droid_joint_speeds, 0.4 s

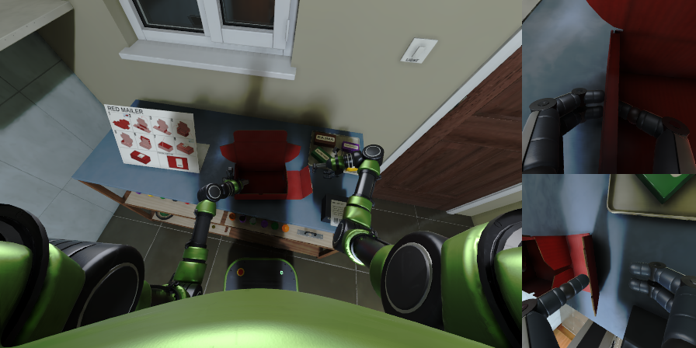R joints 25 17 80 67 -112 81, 543 -270 71, 10 44 -89, 3 -90 -44, 50, tips 0 -34 131, 12 33 132, -12 33 132. L joints -4 -12 103 48 -56 64, 537 124 21, 68 -1 -73, 1 -100 2, 7, tips 0 11 128, 12 -13 130, -12 -13 130. Torso joints 644. Base. Camera 97 -2 833, 50 1 -86, 1 -100 0

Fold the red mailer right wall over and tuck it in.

[0.01, 0.01, -0.06, 0.00, 0.01, -0.04, 0.60, 0.000, 0.000, 0.000, 0.000, 0.000, 0.000, 0.000, 0.000, 0.000, 0.00, 0.00, 0.00, 0.00, 0.00, 0.00, 0.96, 0.000, 0.000, 0.000, 0.000, 0.000, 0.000, 0.000, 0.000, 0.000, 0.000, 0.000, 0.000, 0.000]
